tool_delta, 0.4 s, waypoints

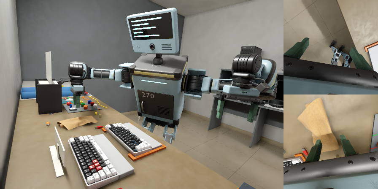R -372 265 846, 0 100 0, -60 1 80, 50. L 385 167 542, 0 100 -1, -100 0 8, 110. Base. Camera 375, 2 20 98, 100 -9 0

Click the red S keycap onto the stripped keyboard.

R497513501500500509497 L500500500 B500500500
